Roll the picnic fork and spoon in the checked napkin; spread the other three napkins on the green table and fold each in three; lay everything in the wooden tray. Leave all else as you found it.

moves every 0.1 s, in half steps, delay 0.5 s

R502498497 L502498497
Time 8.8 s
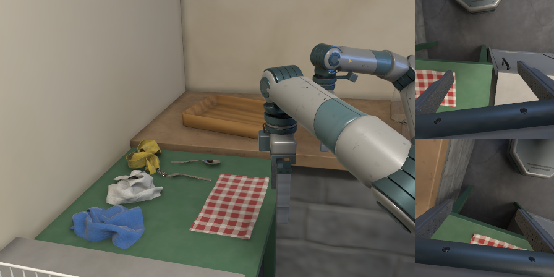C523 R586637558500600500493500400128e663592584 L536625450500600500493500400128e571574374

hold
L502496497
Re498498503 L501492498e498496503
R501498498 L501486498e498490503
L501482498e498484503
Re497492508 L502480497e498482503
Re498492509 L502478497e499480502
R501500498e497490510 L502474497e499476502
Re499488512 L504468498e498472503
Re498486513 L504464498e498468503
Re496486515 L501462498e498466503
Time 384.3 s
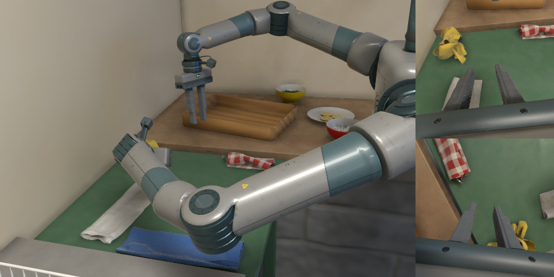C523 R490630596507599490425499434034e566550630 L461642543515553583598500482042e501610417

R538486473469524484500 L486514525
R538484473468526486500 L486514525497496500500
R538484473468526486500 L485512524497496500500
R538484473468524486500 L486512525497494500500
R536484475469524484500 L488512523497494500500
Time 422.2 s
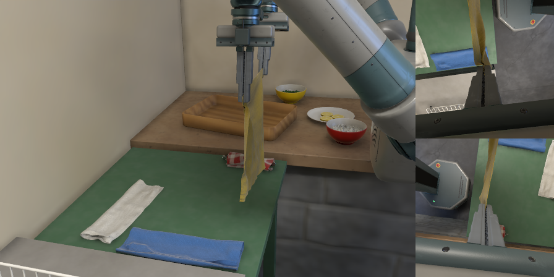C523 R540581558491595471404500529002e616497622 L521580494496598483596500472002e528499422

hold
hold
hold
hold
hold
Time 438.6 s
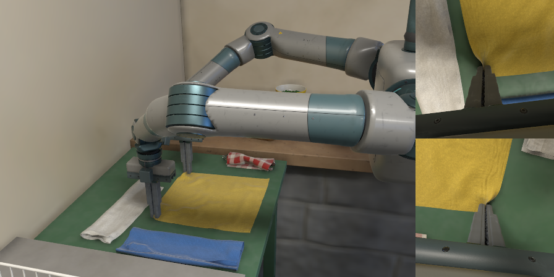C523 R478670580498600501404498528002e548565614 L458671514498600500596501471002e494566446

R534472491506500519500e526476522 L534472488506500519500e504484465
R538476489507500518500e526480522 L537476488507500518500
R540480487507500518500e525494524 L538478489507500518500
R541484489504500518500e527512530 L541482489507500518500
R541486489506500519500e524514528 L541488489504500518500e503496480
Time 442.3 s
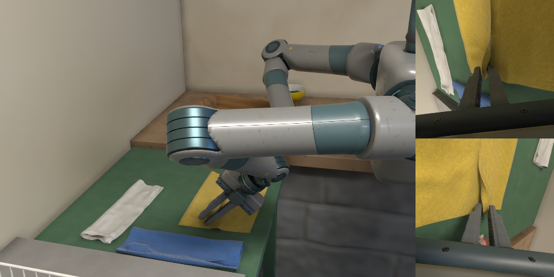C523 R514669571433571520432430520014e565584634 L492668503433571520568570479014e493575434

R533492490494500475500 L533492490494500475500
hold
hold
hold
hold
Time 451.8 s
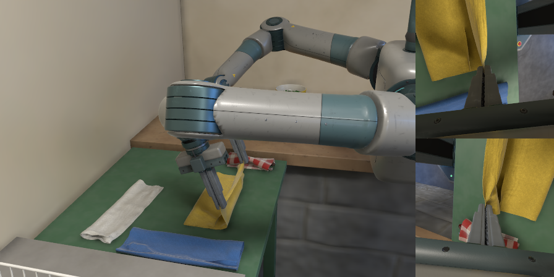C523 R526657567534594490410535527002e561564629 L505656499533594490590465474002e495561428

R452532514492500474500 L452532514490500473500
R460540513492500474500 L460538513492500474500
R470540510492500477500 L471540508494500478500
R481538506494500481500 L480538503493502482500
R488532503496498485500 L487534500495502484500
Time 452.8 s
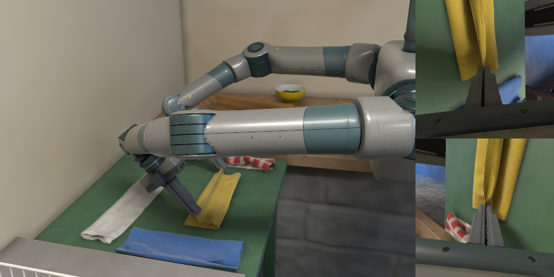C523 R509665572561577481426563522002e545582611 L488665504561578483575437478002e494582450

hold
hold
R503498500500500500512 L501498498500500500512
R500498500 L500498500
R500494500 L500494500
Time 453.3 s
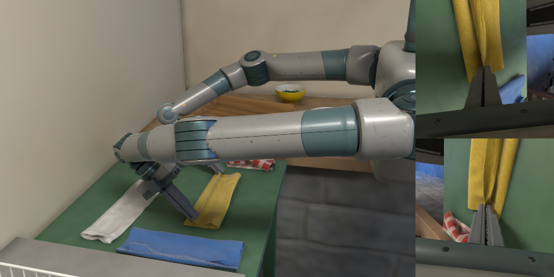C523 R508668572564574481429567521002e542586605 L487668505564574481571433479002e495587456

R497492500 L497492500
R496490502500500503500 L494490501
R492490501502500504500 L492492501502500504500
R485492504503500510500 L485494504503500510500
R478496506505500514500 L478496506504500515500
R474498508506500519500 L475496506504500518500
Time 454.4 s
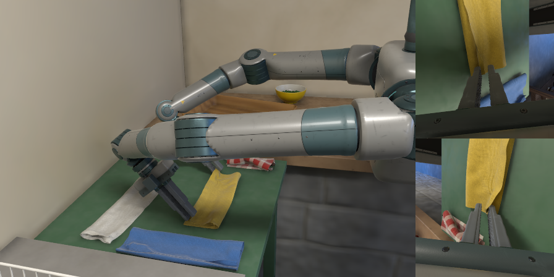C523 R504667573560578482425563522014e542584606 L483667506560578482575437478014e495585456

hold
hold
hold
R504498498502500501500
hold
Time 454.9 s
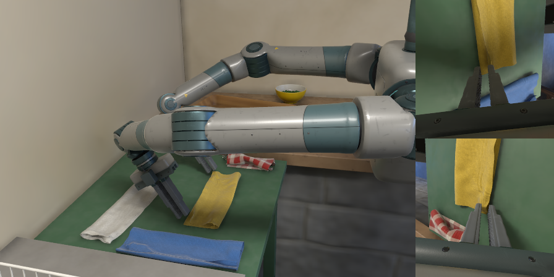C523 R499667575549586486418551525014e543579609 L478667507549586486583449476014e494580452

hold
hold
L501498498
R500496500499500502526 L501496498500502503526
R499486502503500510500 L498486496503502510500
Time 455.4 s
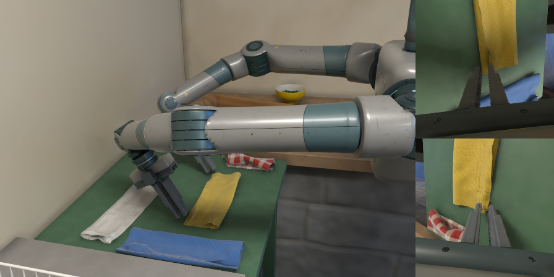C523 R499667575549586486417551525014e544579609 L478667507548586486583450476014e494580452

R499474502506500519500 L496476495506500519500
R500466503508500526500 L496468492508500526500e495442456
R502464501507498528500 L499466492510502527500
R503470502504488525500 L503470492510512523500
R506478502502476521500 L505478494511524518500
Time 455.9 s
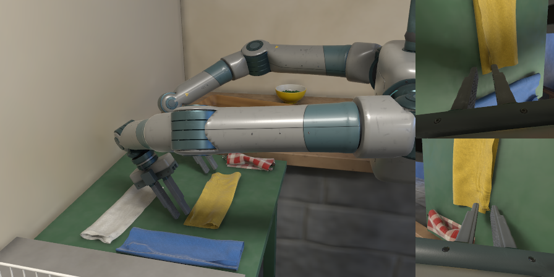C523 R499667575548587486417550525038e544579609 L478667507548587486583450476040e494580452

R509484502498468519500 L508484493512532514500
R511488498498464516500 L510488493512536514500
R514488498498462516500 L513490492510538513500
R515490496498462516500 L515490494510538513500
R515490496498462519500 L515488494510538513500
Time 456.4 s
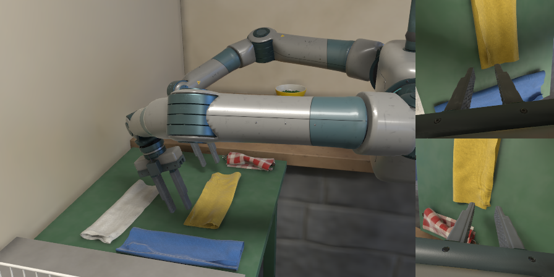C523 R499661576532594491409533524040e549570617 L477661506532594490589467470040e494569443

R514490498498462519500 L515490494512538514500
R514488498500462517500e518482516 L514490495512538514500
R514488495498462516500 L514490495510538513500
R514490495498462516500 L514488495510538513500
R514490495497462518500 L515490494510538513500
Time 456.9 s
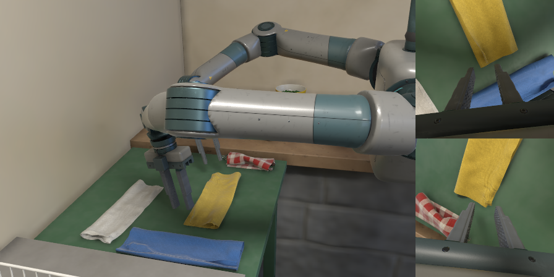C523 R501659575522598497402522498040e554566622 L479659505519598491581479445040e494564437

R512490497498462516500 L515490496512538514500e504486471
R514492495498462516500 L515492496512538511500
R515496494499460512500 L515494496508540509500
R515500494497458508500 L516500495505540504500
R515504494498458503500 L516504495503542502500
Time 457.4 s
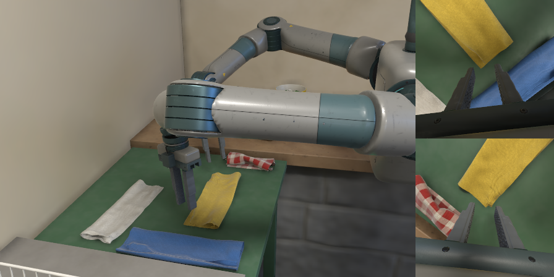C523 R503657575509600500405509470040e559562626 L482657504507600495564491423040e495560430

R515506496499456502500 L516506495503544500500
R516508495499456502500 L516506495503544500500
R518506493499456502500 L516506495503544500500
R518506493497456500500 L518506496503544500500
R516506495497456500500e504506505 L518506496503546500500e500508493
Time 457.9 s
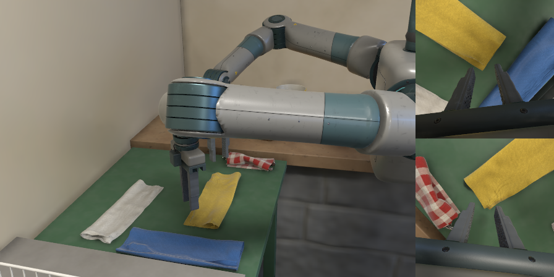C523 R506656574500600500417500444040e563562631 L484656503500600500539500408040e496558424

R516508495496456502500e505504504 L516508495503546500500e499508494
R516508495498456503500e505504504 L516508495503544500500e499506494
R516506495498456503500 L515506496502544501500
R514504495499458502500 L515504496502542501500
R511502496499470502500 L511504496502530501500
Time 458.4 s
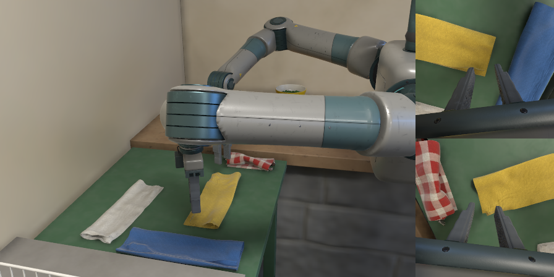C523 R509658573499600498439498421040e565564633 L488658503500600502508502400040e496560422

R508502496500484500500 L508502496
hold
hold
L503498500
hold
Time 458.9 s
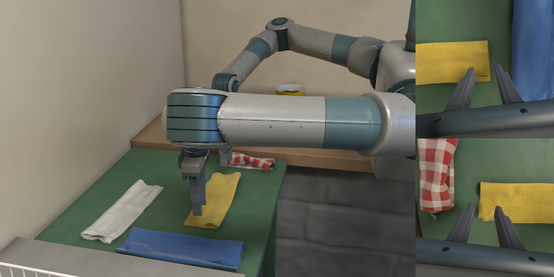C523 R512660572499600496469496405040e567565635 L491660502501600504474504404040e496562420

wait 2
R498530499 L503530500
R496558499 L503560502
R497570500 L503572502
R497554500 L500556503
R500530500 L500530500
L504512498
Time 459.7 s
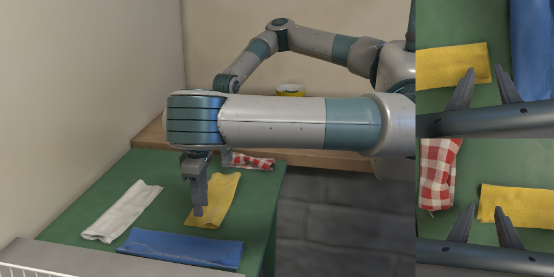C523 R513660572499600496471496404040e567565635 L491660502501600504472504404040e496562420

hold
hold
hold
hold
hold
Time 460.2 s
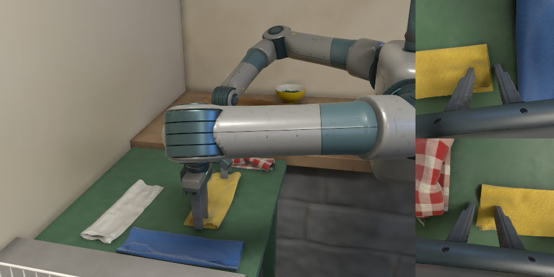C523 R512671572499600496471496404040e565572634 L491671502502600504472504404040e495569422

R503498500
R503500500 L503500500
L503502500
L503506500
R501500498 L501506498
R501502498 L501506498
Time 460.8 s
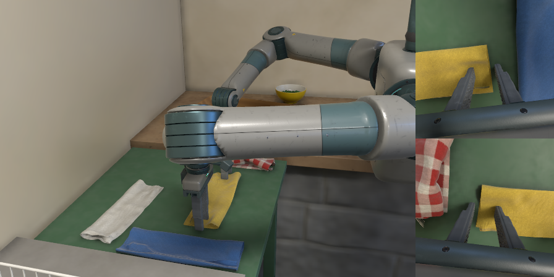C523 R512671572499600496471496404040e565572634 L491671502501600504472504404040e495569422

L501508498
L501506498
R501500498
hold
hold
R501500498500500500460 L502504501501500498460
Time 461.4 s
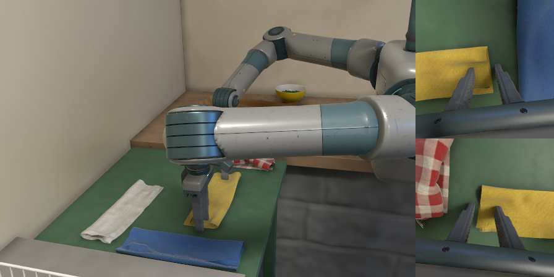C523 R512672572499600496471496404040e565572634 L491672502501600504472504404040e495570422

R500500493 L502504504
R498500489 L504504508
R500504487 L506506509
R498504486 L506504512
R496502485 L508504513
R496502485 L506504512
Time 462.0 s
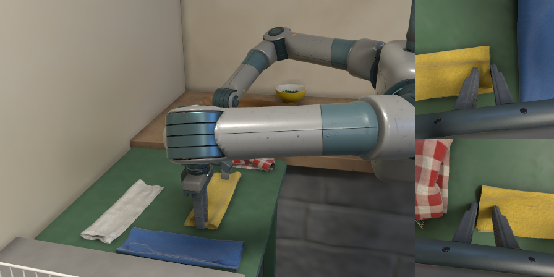C523 R512672572499600496471496404007e565572634 L491672503502600504472505404003e495570422

R498502486 L507504510
R501504488 L506504509
R502502491
hold
hold
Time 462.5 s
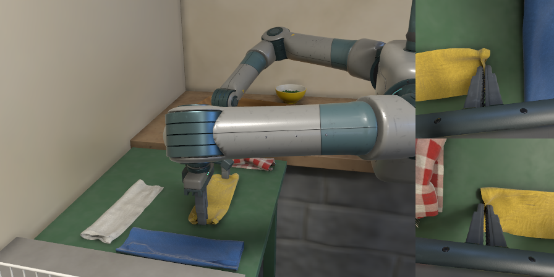C523 R511671570499600496471496404005e563572632 L492672505502600504472504404003e494570424

R501504498
hold
hold
R503502500
hold
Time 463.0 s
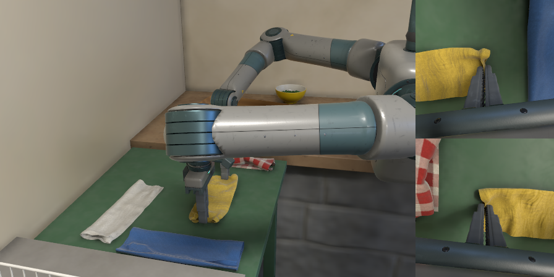C523 R511671568499600496471496404004e562572631 L492672507502600504472504404003e494570426

hold
R503494500496500502500 L501494498504500501500
R503486500490498503500 L501484498508502499500
R504478501488498503500 L501474498511502498500
R504470501486498505500 L502466497514502498500
R504458501484500505500 L502454497516500495500
R503444502481500506500 L501444496519500494500
R503436502478500506500 L501436496523500492500
R502436501478500506500 L501436496522500494500
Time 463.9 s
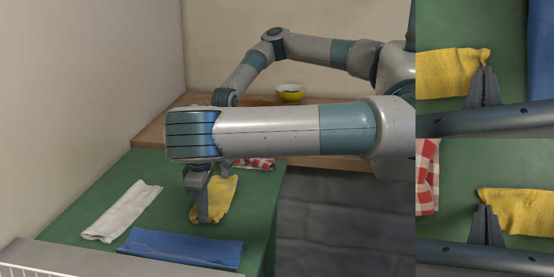C523 R510670568498600493472493404002e563572632 L492671507502600507472507404003e494570424

R502454501 L501452496516500495500
hold
R503492500497500500500
hold
hold
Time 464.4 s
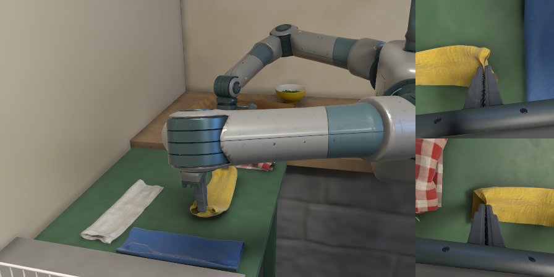C523 R511659569494597479473478406002e574571641 L492659506506597522472522407003e497568411

hold
hold
R501498498
R501500498 L501502498
R501512498 L501514498
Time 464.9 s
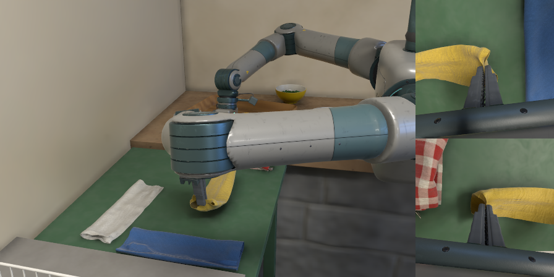C523 R511656569493597475473474407002e576570642 L492656506507597525472526408003e498568408

R501528498502500501500 L503528500497500500500
R503538500503500500500e484514491 L503538500e494516521
R503542500 L503542500496500502500
R500540500504500501500 L501540498496500502500
R501538498506500499500 L501538498496500502500
R502536497506500499500 L501536498496500502500
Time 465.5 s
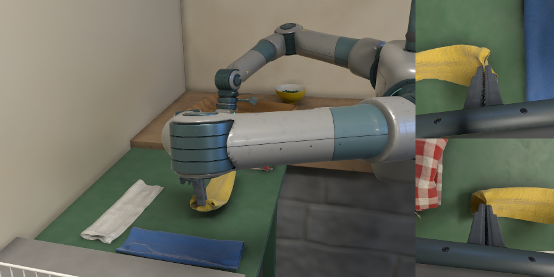C523 R511657569493597475473474407002e576571642 L492657506507597525472526408003e498569408

R504534498506500499500 L502534497496500502500
R503524500 L501522498496500502500
R503510500503500500500 L503512500
hold
hold
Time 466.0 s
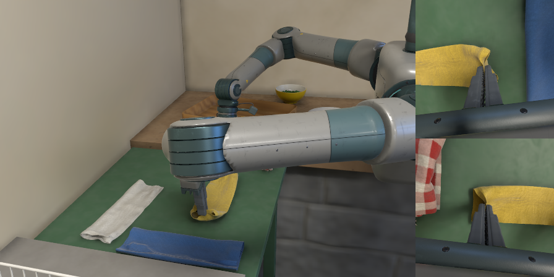C523 R511666569493597478473477407002e573574640 L492666506506597522472523407003e497572412

hold
R500498497500500500520
R498498499
R500496500
R502494504
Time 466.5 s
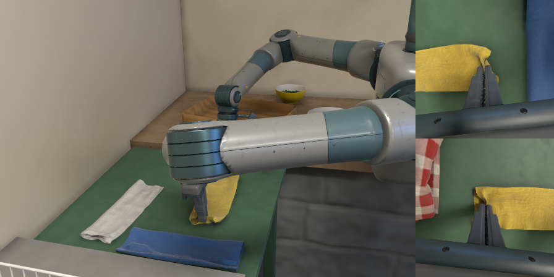C523 R511670569494598480472479406002e572576639 L492670506506598520472521406003e496574413

R506490512
R507488520
R510482527503500500500
R511476528510500497500
R508460513519500494500
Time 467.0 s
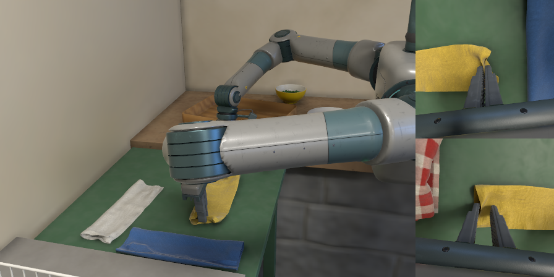C523 R511670569494598480472479406022e572576639 L492670506506598520472521406003e496574413

R502448491529500492500
R491458466530500490500e423450437
R486480449526500492500e415464426
R489498459
R495502476
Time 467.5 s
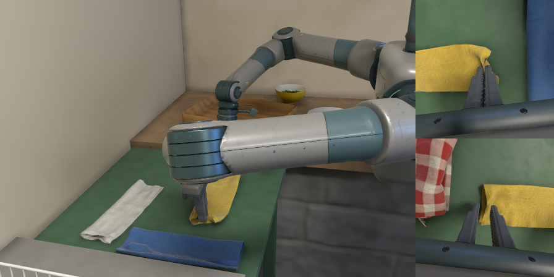C523 R512666574495598483472482406022e574574641 L492670506506598520472521406003e496574413

hold
hold
hold
hold
L501498498
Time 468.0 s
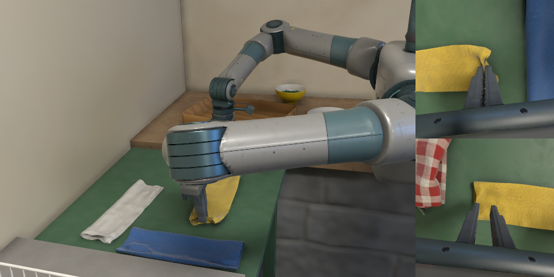C523 R510661567500600500472500404022e562566630 L492670506506598520472521406003e496574413

R499506494500500500522
R498516486
R497528480
R498532486
R500534493
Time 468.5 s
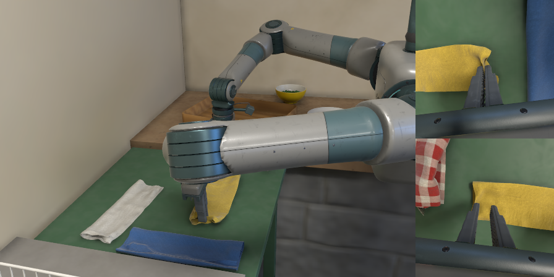C523 R510661567500600500472500404022e561566629 L492670506506598520472521406003e496574413

R502532497
R503528500
R503522500
R503516500 L504498505
L508496516
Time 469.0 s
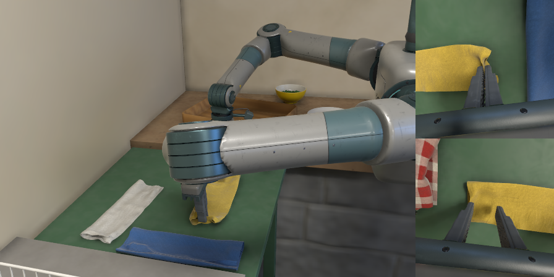C523 R509666564500600500472500404044e559568627 L492670506506598520472521406003e496574413

L511494526
L512492531
L510492527
hold
hold
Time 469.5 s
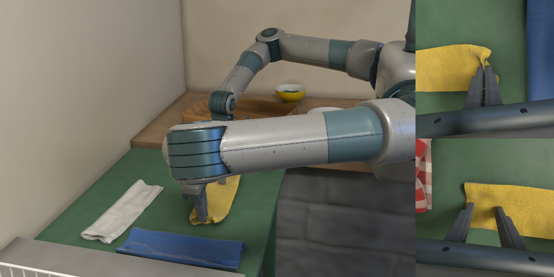C523 R509671564500600500472500404044e558572627 L492670507506598520472521406003e496574414

hold
hold
hold
hold
R503502500
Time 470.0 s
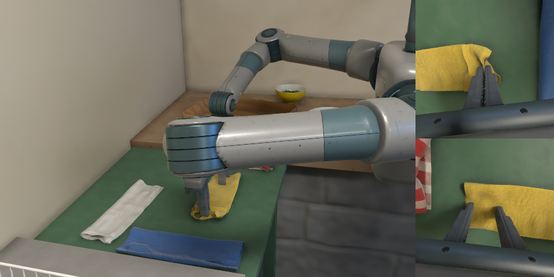C523 R509672564500600500472500404044e558572627 L494669511506598520472521406003e495573418

R503504500
R503506500
R503506500
hold
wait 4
R503504500500500500490
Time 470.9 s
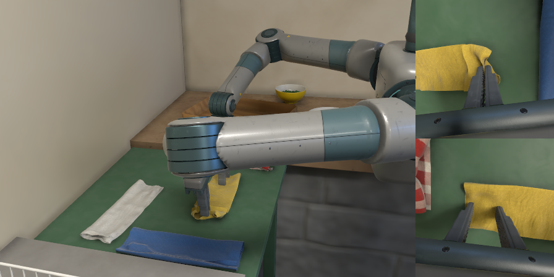C523 R509672564500600500472500404044e558572627 L494669511506598520472521406003e495573418

R503504500500500500490
R501504498500500500490
R501504498498500499490
R501504498497500500490
R501502498499500502490
R504502498499500502491
R504504498500500500492
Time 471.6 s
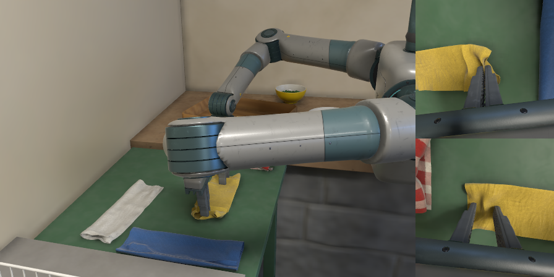C523 R509672564500600501472501404028e557572627 L494669511506598520472521406003e495573418

R504504498500500500495
hold
hold
hold
hold
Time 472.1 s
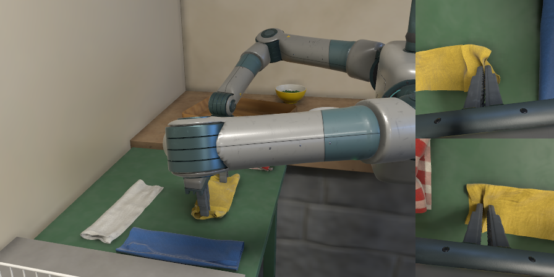C523 R509672564500600500472500404007e558572627 L494669511506598520472521406003e495573418

hold
hold
hold
hold
hold
hold
hold
hold
hold
hold
R503506500
hold
R503504500
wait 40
R503502500498500499540
R503500502498500499540
R504498505498500499540 L501500496
R506498512500500500510 L498500489
R506498515 L498502483
R507494518 L497502478
